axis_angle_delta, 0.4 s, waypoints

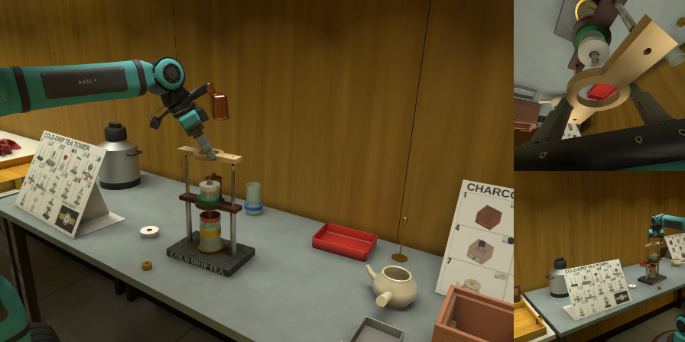R 472 -261 322, 28 -39 -88, 81 58 0, 81. Base. Camera -437 -763 610, 88 35 -32, 37 -93 1

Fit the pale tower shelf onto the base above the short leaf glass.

position: 0.0 0.0 -0.3; gripper: 7.1
base: 0.0 0.0 0.0
